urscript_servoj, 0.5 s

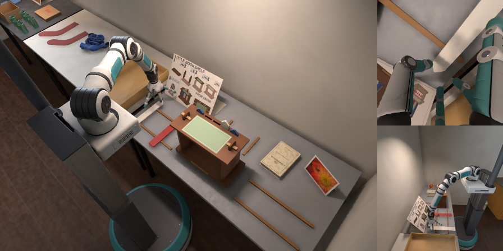R joints -33 87 63 0 31 -39, 561 326 79, 0 0 -100, 31 95 0, 60, tips 0 -38 147, 112 -36 130, 22 31 147, -22 30 146, -112 -36 129. Torso joints 972. Base. Camera -127 -747 1365, 39 46 -79, 67 -73 -9
servoj([-0.5775, 1.5141, 1.0912, -0.0083, 0.5326, -0.6720])
rq_move(159)
set_thumb([0.000, -0.038, 0.147])
set_index([0.112, -0.036, 0.130])
set_middle([0.022, 0.031, 0.147])
set_ring([-0.022, 0.030, 0.146])
set_little([-0.112, -0.036, 0.129])
set_torso([0.972])
set_base([0.000, 0.000, 0.0000])

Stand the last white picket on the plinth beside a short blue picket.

servoj([-0.5722, 1.5303, 1.0610, -0.0123, 0.5465, -0.6629])
rq_move(158)
set_thumb([0.000, -0.039, 0.147])
set_little([-0.113, -0.036, 0.129])
set_base([0.000, 0.000, -0.0001])
